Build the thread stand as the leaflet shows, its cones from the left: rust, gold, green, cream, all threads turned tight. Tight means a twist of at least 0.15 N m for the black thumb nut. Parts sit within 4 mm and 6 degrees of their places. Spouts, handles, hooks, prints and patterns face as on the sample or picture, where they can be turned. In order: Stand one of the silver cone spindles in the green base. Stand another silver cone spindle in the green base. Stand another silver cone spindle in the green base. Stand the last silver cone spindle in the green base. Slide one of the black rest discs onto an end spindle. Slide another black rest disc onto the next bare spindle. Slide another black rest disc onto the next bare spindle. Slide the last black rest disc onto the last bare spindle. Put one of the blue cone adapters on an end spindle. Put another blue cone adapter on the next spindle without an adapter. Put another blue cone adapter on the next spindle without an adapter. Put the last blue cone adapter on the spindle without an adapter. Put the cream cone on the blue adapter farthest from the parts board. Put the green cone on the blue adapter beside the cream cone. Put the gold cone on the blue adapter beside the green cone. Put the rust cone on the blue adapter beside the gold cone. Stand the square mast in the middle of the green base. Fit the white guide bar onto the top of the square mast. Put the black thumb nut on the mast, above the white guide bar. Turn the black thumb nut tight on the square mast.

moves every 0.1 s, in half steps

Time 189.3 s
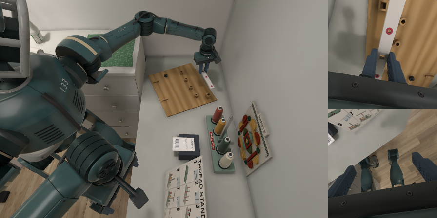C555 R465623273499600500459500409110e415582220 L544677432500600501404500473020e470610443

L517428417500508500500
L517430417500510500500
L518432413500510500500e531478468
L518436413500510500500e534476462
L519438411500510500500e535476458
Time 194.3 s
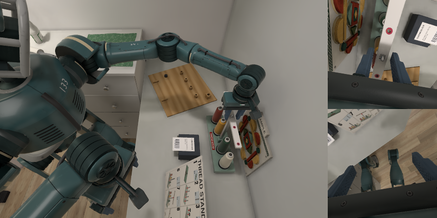C555 R465623273499600500459500409110e414582220 L557654343500600500400500501033e497602388

L497462505500496500500
L486448524500490500500
L473446549500486500500
L460460574500480500500
L450484591500474500500e474492613
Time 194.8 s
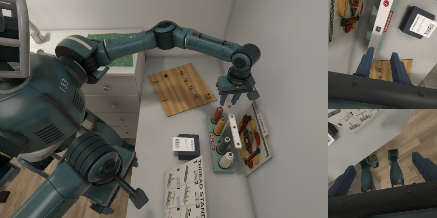C555 R465623273499600500459500409110e414582220 L551642355501600500401501489033e495598400

L445506598499470502500
L445520598499468502507
L445532598501466503500
L446540596501464503500
L449544593501464503500
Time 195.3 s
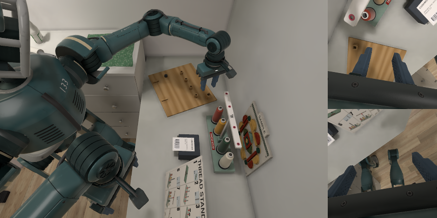C555 R465623273499600500459500409110e414582220 L536649380500600500409500459040e483601429

L452546588500464500500
L453548586500462500500
L453548581500462500500
L453550581501462503500
L454552580501462503500
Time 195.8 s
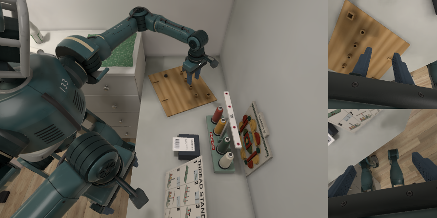C555 R465623273499600500459500409110e414582220 L524662402500600500428500431040e466607447

L457552579500462500500
L457554579500464500500
L456556581500464500500
L456556581501462503500e434506528
Re500504500 L453558581499462502500e433508525
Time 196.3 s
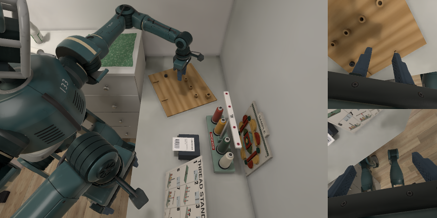C555 R465624273499600500458500409110e414583220 L512676423499600500456500410040e448609457

L452560583500464500500e435506519
L454560584500466500500e439500517
L454560584502466501500e446500512
L453560586502468501500
L455560582500472500500
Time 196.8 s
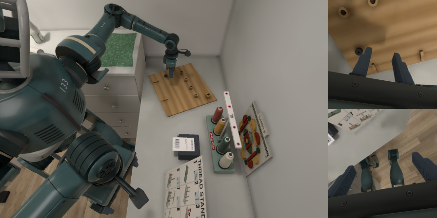C555 R465623273499600500458500409110e415583220 L499692446499600501484501401040e433609461

L455558578500476500500
L460552569500480500500
L471540552500486500500
L480530537500492500500
L490518517
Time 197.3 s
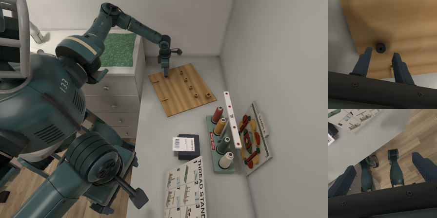C555 R465623273499600500458500409110e415583220 L491703460499600500498500400040e427609462

L497506505
hold
hold
L502514501
L504526500503498499500
L502532501
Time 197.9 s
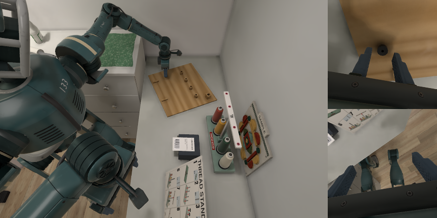C555 R465623273499600500459500409110e415583220 L491706460499600501498501400040e429609461

L500528500
L500522500
L502514501e508508498
L500508500e500508500
hold
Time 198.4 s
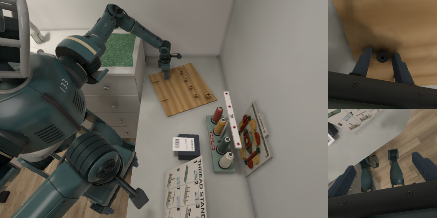C555 R465623273499600500458500409110e415583220 L491711461499600502499502400040e432610461

hold
L500498500500500500476
hold
L500500500
hold
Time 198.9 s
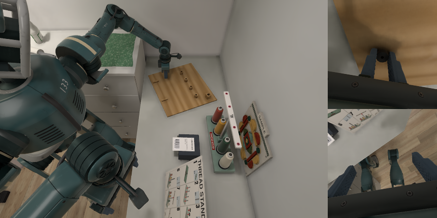C555 R465623273499600500459500409110e415583220 L491711461499600502499502400022e432610461

hold
hold
L501498498
L503482495500498500500
L506464490500496500500
L517450468500490500500
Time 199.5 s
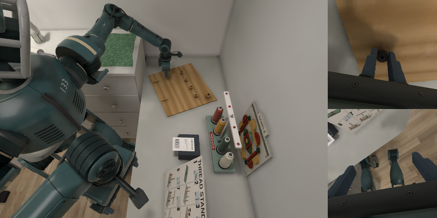C555 R465623273499600500459500409110e415583220 L492706459500600502501502400021e430610461

L530442446500482500500
L541438429500474500500
L543436421500470500500
L545434418498466499500
L548434417498464499500
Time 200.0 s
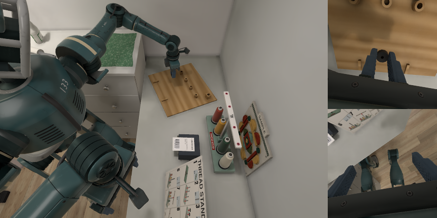C555 R465623273499600500459500409110e415583220 L503689439500600501527501404021e435609460

L546438420499462502500
L542440423499462502500
L540442426500462500500
L540444431500462500500
L539446432500462500500
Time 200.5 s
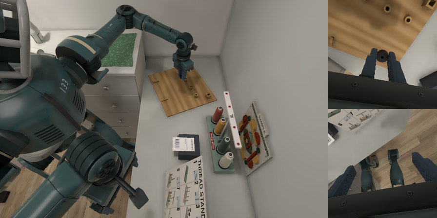C555 R465623273499600500459500409110e415583220 L514674420499600501558501418021e449609456

L539446432498462499500
L537448431498462499500
L538448434500462500500
L537448436500462500500e558484462
L538448434500460500500e556480457
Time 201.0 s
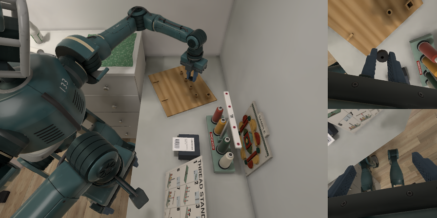C555 R465623273499600500459500409110e415582220 L524660402499600501582501443021e464607448

L539450432501460498500e556478454
L539452432501462498500
L538450429498462499500
L539448428498462499500
L543450425500462500500
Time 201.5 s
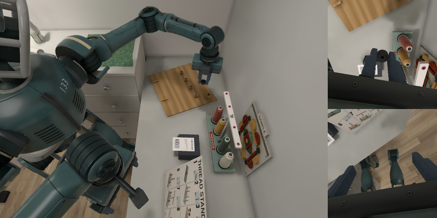C555 R465623273499600500459500409110e415583220 L535647383500600501597500475021e478601435

L545450422500462500500
L546450416500462500500
L549452411501464498500e546468404
L551460407501466498500e540466396
L553468406499468497500
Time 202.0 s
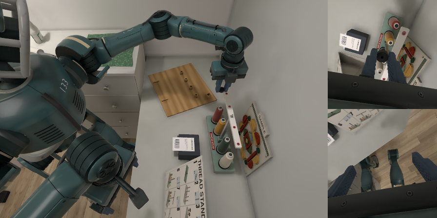C555 R465623273499600500459500409110e415583220 L548635360500600501600500508021e491594411

L552486410498472499500
L547504419500476500500
L536518440501484498500
L524522461499490497500
L513518482
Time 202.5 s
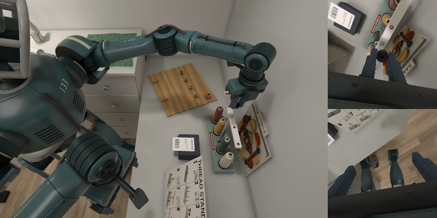C555 R465623273499600500459500409110e415583220 L557637344500600501597499525021e496593386

hold
hold
hold
hold
L500514500
L497528501502500501500
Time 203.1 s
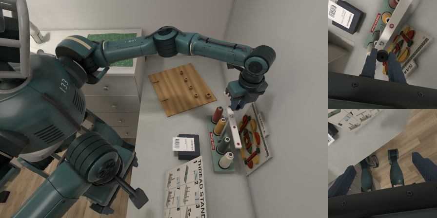C555 R465623273499600500459500409110e415583220 L558639343500600501597499525021e496594385

L497540501
L499542502
L499534502
L500524500
hold
